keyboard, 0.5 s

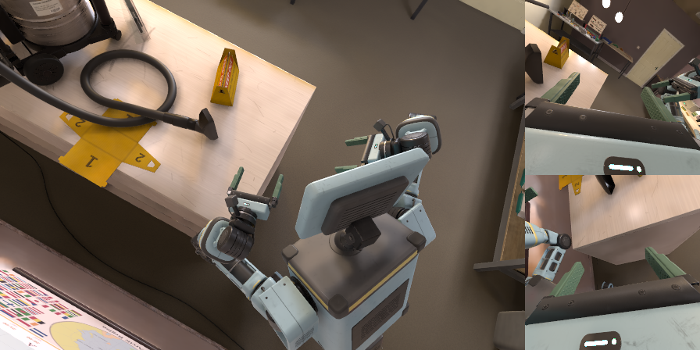R 377 855 401, -66 73 17, 44 19 88, 110. L 108 834 315, 32 11 94, 91 -32 -28, 110. Base. Camera 1129, 13 93 35, 99 -14 0

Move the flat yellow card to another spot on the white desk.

B 6 0 -0.7
